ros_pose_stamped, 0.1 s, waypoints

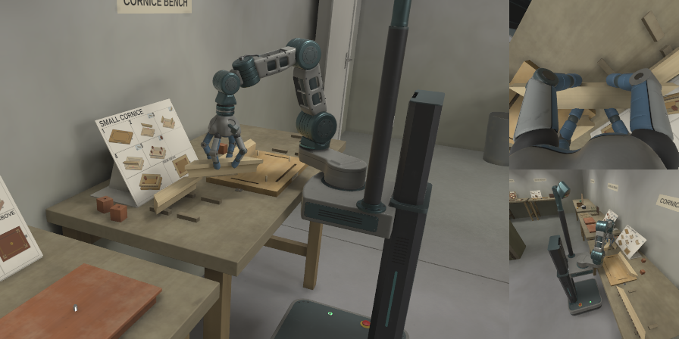R 431 196 136, 1 1 -100, 100 1 1, 63, tips 0 -41 156, 41 0 157, 0 41 157, -41 0 156. Base. Camera -207 1495 642, 35 -87 -34, -92 -39 5
pose: {position: {x: 0.4313, y: 0.1961, z: 0.1363}, orientation: {x: -0.704, y: -0.710, z: -0.006, w: 0.002}}
gripper: {position: 0.0631}
thumb: {thumb_x: 0.0000, thumb_y: -0.0411, thumb_z: 0.1559}
index: {index_x: 0.0412, index_y: 0.0000, index_z: 0.1565}
middle: {middle_x: 0.0000, middle_y: 0.0410, middle_z: 0.1566}
ring: {ring_x: -0.0410, ring_y: 0.0000, ring_z: 0.1564}
base: {forward: 0.0000, left: 0.0000, turn_left: 0.000}

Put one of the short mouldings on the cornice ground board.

pose: {position: {x: 0.4235, y: 0.1230, z: 0.1357}, orientation: {x: -0.855, y: -0.519, z: -0.004, w: 0.000}}
gripper: {position: 0.0486}
thumb: {thumb_x: 0.0000, thumb_y: -0.0164, thumb_z: 0.1462}
index: {index_x: 0.0014, index_y: 0.0000, index_z: 0.1373}
middle: {middle_x: 0.0000, middle_y: 0.0012, middle_z: 0.1373}
ring: {ring_x: -0.0012, ring_y: 0.0000, ring_z: 0.1371}
base: {forward: 0.0000, left: 0.0000, turn_left: 0.001}
